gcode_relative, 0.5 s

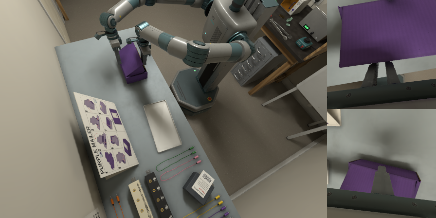R 788 -36 91, 0 31 -95, 4 -95 -31, 0. L 629 1 86, 0 0 -100, 4 -100 0, 20. Base. Camera 838 679 960, -23 -32 -92, -93 35 11

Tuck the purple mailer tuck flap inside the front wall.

T1 G91 G1 X-7.2 Y-12.9 Z34.4 A0.3 B0.0 C-0.2 S0.0
T2 G91 G1 X1.0 Y0.3 Z-1.4 A0.0 B0.0 C0.0 S19.8
